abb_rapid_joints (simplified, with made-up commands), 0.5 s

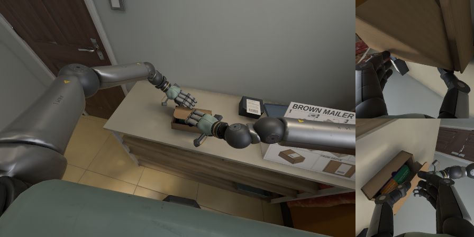R joints 83 48 -104 135 -21 -41 78, 486 5 972, 57 60 -57, 11 63 77, 15, tips 0 -17 145, 23 15 147, 0 15 147, -23 15 146. L joints 86 26 -111 59 -34 51 22, 652 49 898, -12 -77 -63, 48 51 -71, 102, tips 0 61 145, 23 -59 146, 0 -59 147, -23 -59 147. Torso joints 725. Base. Head 10 52. Camera 129 12 1445, 60 11 -79, 17 -99 0
T_ROB_R: MoveAbsJ [83.1,48.3,-104.0,135.0,-21.0,-41.5,77.5], v10, fine, tool0;
T_ROB_R: g_MoveTo 14.7;
T_ROB_R: Set_thumb [0.0,-17.1,144.6];
T_ROB_R: Set_index [23.0,14.8,146.8];
T_ROB_R: Set_middle [0.0,15.2,147.1];
T_ROB_R: Set_ring [-23.0,15.3,146.4];
T_ROB_L: MoveAbsJ [86.1,25.7,-111.1,58.7,-34.3,51.3,21.8], v10, fine, tool0;
T_ROB_L: g_MoveTo 101.9;
T_ROB_L: Set_thumb [0.0,60.8,145.0];
T_ROB_L: Set_index [23.0,-59.4,146.5];
T_ROB_L: Set_middle [0.0,-58.8,146.7];
T_ROB_L: Set_ring [-23.0,-58.8,146.5];
Set_torso [725.5];
Set_base [0.0,0.0,0.0];
Set_head [9.9,52.1];

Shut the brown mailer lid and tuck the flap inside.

T_ROB_R: MoveAbsJ [85.1,39.7,-103.0,132.5,-28.1,-48.7,90.3], v80, fine, tool0;
T_ROB_R: g_MoveTo 14.9;
T_ROB_R: Set_thumb [0.0,-17.0,144.7];
T_ROB_R: Set_index [23.0,14.1,146.9];
T_ROB_R: Set_middle [0.0,15.3,147.1];
T_ROB_R: Set_ring [-23.0,15.9,146.4];
T_ROB_L: MoveAbsJ [86.1,25.8,-111.1,58.9,-34.3,51.0,21.7], v10, fine, tool0;
T_ROB_L: g_MoveTo 102.8;
T_ROB_L: Set_thumb [0.0,61.5,144.9];
T_ROB_L: Set_index [23.0,-56.7,146.8];
T_ROB_L: Set_middle [0.0,-59.5,146.5];
T_ROB_L: Set_ring [-23.0,-59.5,146.4];
Set_head [9.8,52.2];
